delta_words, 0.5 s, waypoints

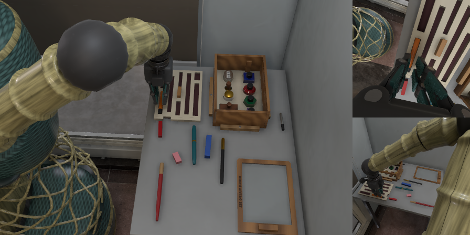R -62 1015 892, 0 100 1, 100 0 -6, 15. Camera 1074, -1 78 62, 100 1 0

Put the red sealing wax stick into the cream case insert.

R left 1 up 15 near 86 tipnear 1 ccw 4 open 9
